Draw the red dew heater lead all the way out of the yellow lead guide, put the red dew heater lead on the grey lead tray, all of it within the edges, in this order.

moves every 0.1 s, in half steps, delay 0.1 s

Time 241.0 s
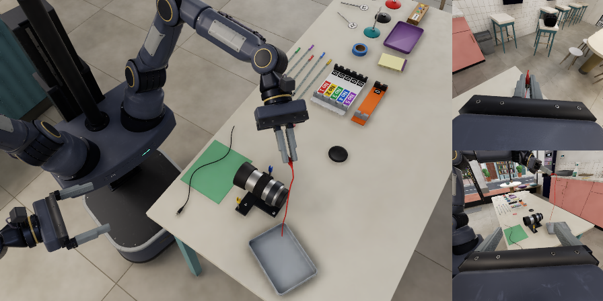C557 R421695342585523548550499413110e338649376 L530685360517547413402499480009e463653465

L479516454500502500500
L470518430502498499500
L465528421503492501500
L466534434503486501500
L472546454504484500500
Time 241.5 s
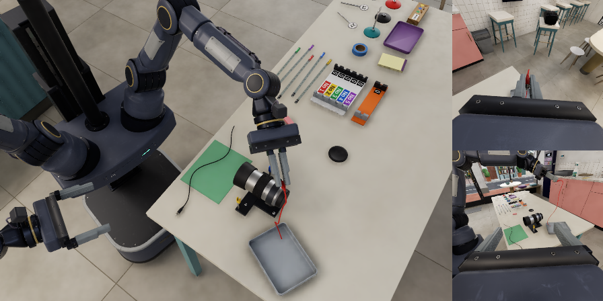C557 R421696341585523548550499413110e338649376 L524691345520548415403499477009e461655455

L482554467504484500500
L492556473505484502500
L505552481504484503500
L518548492504484503500
L534546508505484502500
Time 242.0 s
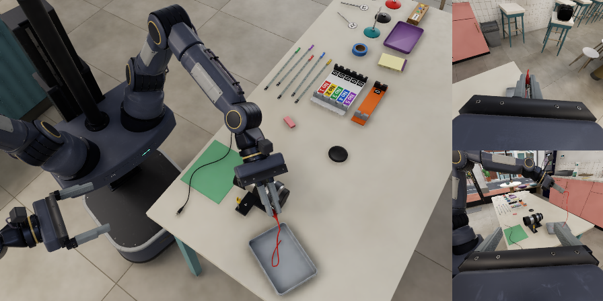C557 R421696341585523548550499413110e338649376 L522706337531552421407499463009e458657444

L545546528505484502500
L545552544504484503500
L533562551504484503500
L511572553505484502500
L485574547505484502500
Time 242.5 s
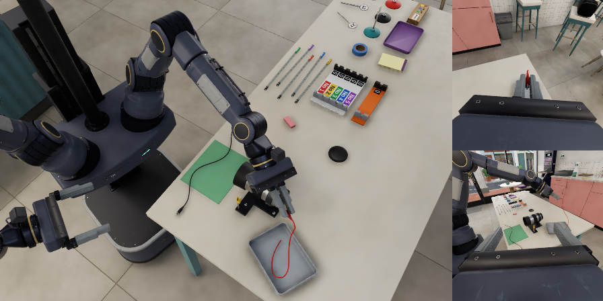C557 R421695342585523548550499413110e338649376 L531720346541556428413499450009e460658444

L461572545504484503500
L442560539504484503500
L431554532504484503500
L430552518504484503500
L443556500505484504500
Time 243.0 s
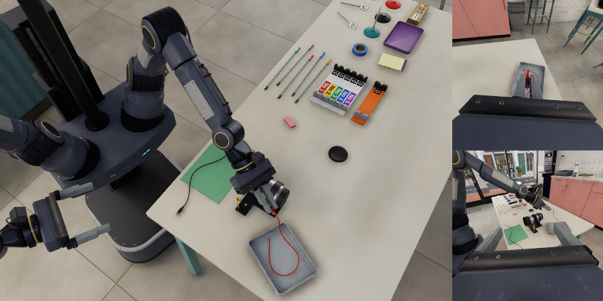C557 R421695342584523548550499413110e338649376 L518737355550559437422499438009e450655441

L460562481505484504500
L485570465504484503500
L513574449504484503500
L535576439504488503500
L547572440501494502500
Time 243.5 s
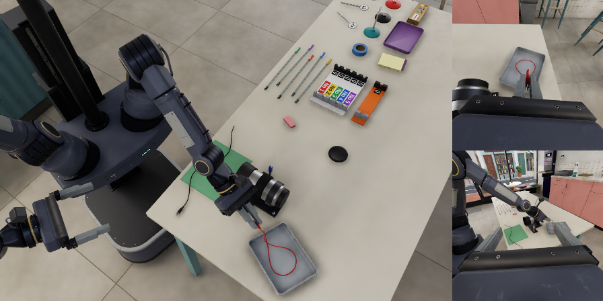C557 R421696341585523548550499413110e338649376 L514756347556563447431500427009e440669417

L550568450
L540560460
L528552468
L521542479
L518536490
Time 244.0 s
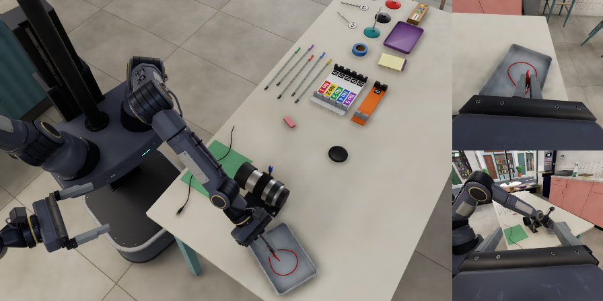C557 R421696341585523548550499413110e338649377 L524772335557564448433500426009e446686406

L522530502
L521522509
L511510508
hold
hold
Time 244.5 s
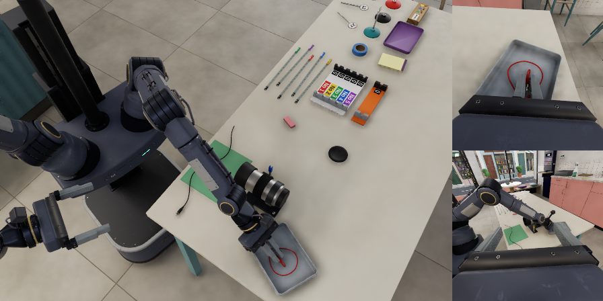C557 R421695341585523548550499413110e338649377 L528778335557564448432499426009e452689407

hold
hold
hold
L502498504
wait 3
L499498503500500500515
hold
hold
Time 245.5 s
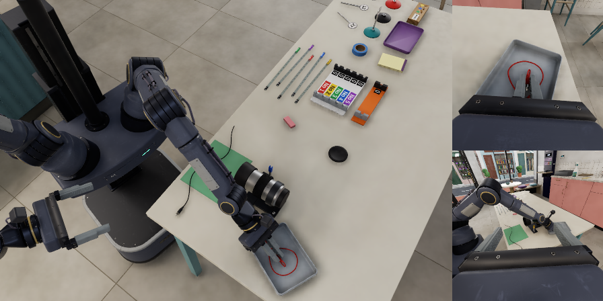C557 R421696341585523548550499413110e338649376 L529778335557564448433500426009e452689407

hold
hold
hold
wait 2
L499490503
L499470503
